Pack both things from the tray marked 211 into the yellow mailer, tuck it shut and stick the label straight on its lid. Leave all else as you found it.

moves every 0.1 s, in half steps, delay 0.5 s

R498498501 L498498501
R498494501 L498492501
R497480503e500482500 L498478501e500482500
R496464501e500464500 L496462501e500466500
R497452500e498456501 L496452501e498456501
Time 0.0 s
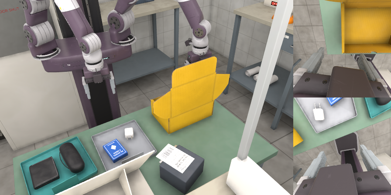C537 R440645458499600500404499471094e407533483 L548653491500600500404500472094e510540511

R498450501e497456503 L497448503e498456501
R498454501e498458501 L498452501e500458500
R497458503e500460500 L498458501e502462499
R497460503e500460500 L497460500e502462499
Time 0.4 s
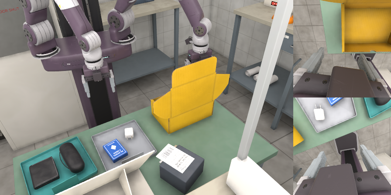C537 R440641458499600500404499471094e407528483 L548648491500600500404500472094e510536512

R498466501e505464496 L497466500e504466499
R497482500e508476493 L497482503e507478496
hold
hold
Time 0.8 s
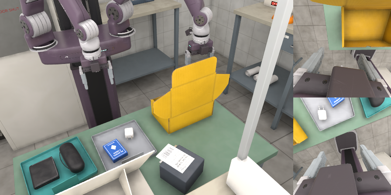C537 R440631458499600500404499471094e406519483 L548638491500600500404500472094e509526512

hold
R497496503
hold
B501505503
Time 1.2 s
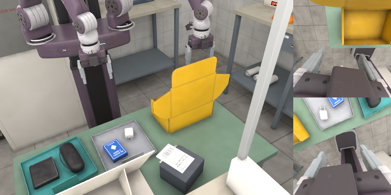C537 R440627458499600500404499471094e407514482 L548634491500600500404500472094e510521511

B502516511
B502529521
B503540529
B504548535
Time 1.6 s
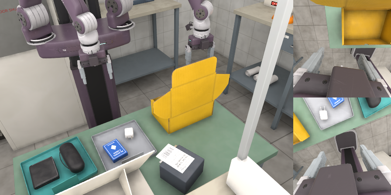C537 R440626458499600500404499471094e407514483 L548634491500600500404500472094e510521511

B504553538
B504552538
B504547534
B503538528
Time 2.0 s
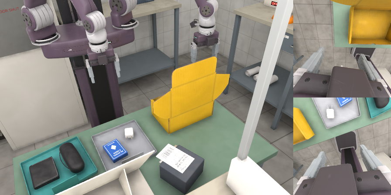C537 R456626462500600500406500466094e422514485 L561633501500600501406501467094e523521520

B502527519
B501514510
L492494497
hold
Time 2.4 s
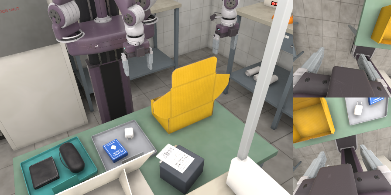C537 R488626473499600500411499455094e450513492 L589634524499600500410500456094e547521538

hold
hold
hold
hold
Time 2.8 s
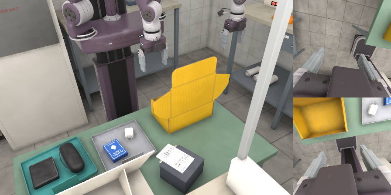C537 R497626478499600500412499452094e459513495 L596634532500600500412500453094e553520544

hold
hold
R485502492
R473508481
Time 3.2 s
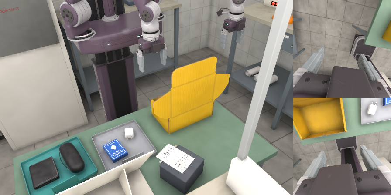C537 R497626477499600500412499452094e459514495 L595634531500600500412500453094e554521544

R453514464
R433520450 L498498501
R419524440500498500500
R414526437
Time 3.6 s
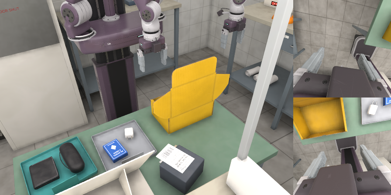C537 R496627476499600500412499452094e459514494 L595634532500600500412500453094e554521544

R412528436
R412528436
R414526434
R414526434496498501500
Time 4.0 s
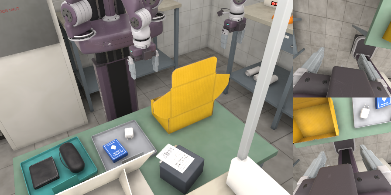C537 R485630468500600501412500452094e456514489 L595634532500600500412500453094e554521544

R412528436
R412528436
R412526436
R411526434498498501500
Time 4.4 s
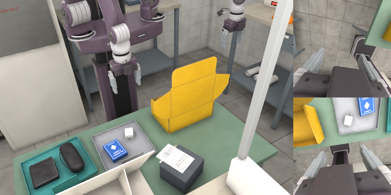C537 R465638452500600501413501451094e446518475 L595634532500600500412500453094e554521544

R412528436
R412528436
R414526434
R412526436
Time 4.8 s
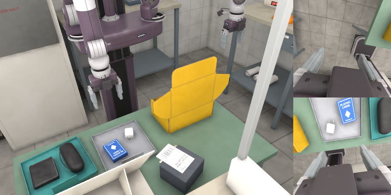C537 R447644437501600501413501450094e436523463 L595634532500600500412500453094e554521544

R412528436498498501500
R415528436
R415526436
R415526436
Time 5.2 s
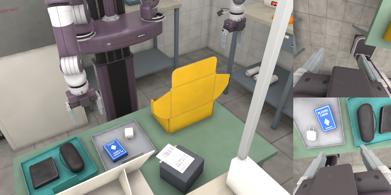C537 R428650422501600501414501449094e423531453 L595634532500600500412500453094e554521544

R415528436497498503500
R417526437
R425522444
R437518454
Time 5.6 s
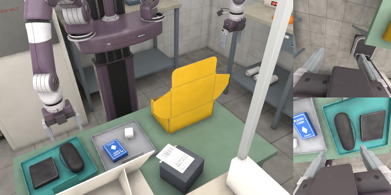C537 R412656410501600501414502449094e414539447 L595634532500600500412500453094e554521544

R458512470
R477506483
hold
hold
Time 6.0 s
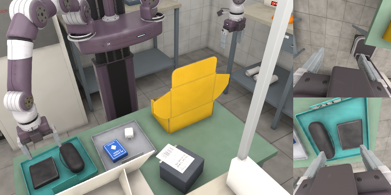C537 R393663394501600501415501448094e401555441 L595634531500600500412500453094e554521544

hold
R498498501
hold
hold
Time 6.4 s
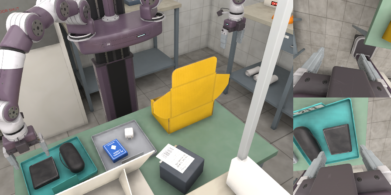C537 R387665389500600501415501448094e398562440 L595634531500600500412500453094e554521544

hold
R500496503
hold
hold
hold
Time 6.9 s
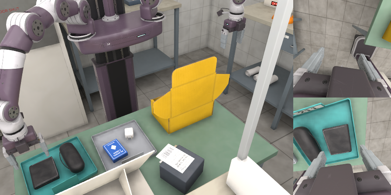C537 R386665389500600500415500448094e398562440 L595634531500600500412500453094e554521544

R504518502
R508540503500498500500
R511554504
R511560504
R508554503
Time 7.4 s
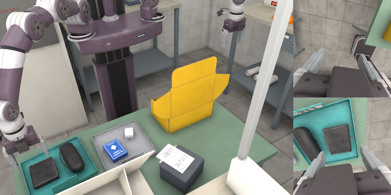C537 R386664389500600500415500448094e398561440 L595634531500600500412500453094e554521544

R504544505
R501536504
R500530503
R498524501499500498460
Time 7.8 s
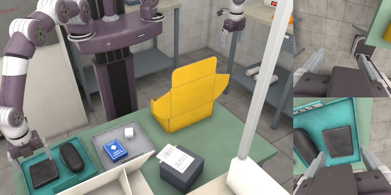C537 R388674390500600501415500447094e399571439 L595634531500600500412500453094e554521544

R498524501498500501460
R497522500498500504460
R496502495500500500507
hold
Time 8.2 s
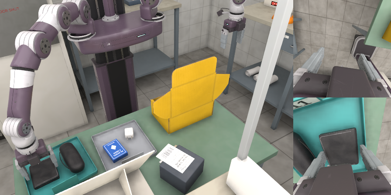C537 R389682390501600501415501447094e399578438 L595633532500600500412500453094e554521544

hold
hold
hold
R498502501497498505500
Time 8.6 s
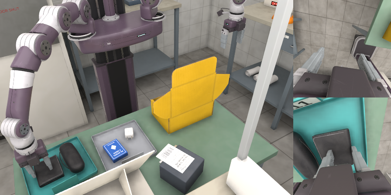C537 R389682390503600502415503447050e398579438 L595634532500600500412500453094e554521544

R497504500495498507500
R490504495
R481504490497500503500
R474506488
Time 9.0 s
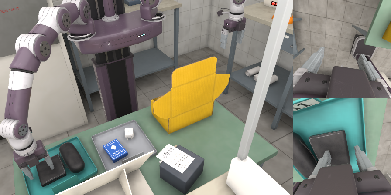C537 R389682389503600502415504447066e398579438 L595634532500600500412500453094e554521544

R475504490
R485498495
R494490500498500501514
R505484506
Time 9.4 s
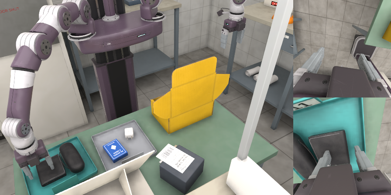C537 R388682388500600500416500446066e398579438 L595634532500600500412500453094e554521544

R516482513498500501515
R527486519
R532490522 L500500503
R520496514
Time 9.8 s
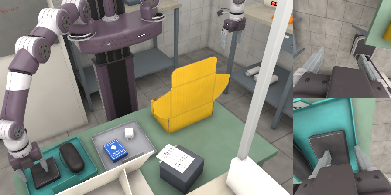C537 R385682386500600500416500446066e397580439 L595634531500600500412500453094e554521544

R507498505
hold
R498498501
R498500501
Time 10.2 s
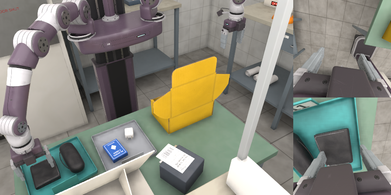C537 R389679389499600499416499446094e400573439 L595634532500600500412500453094e554521544

R501512502
R504524502
R503528503
R500526500
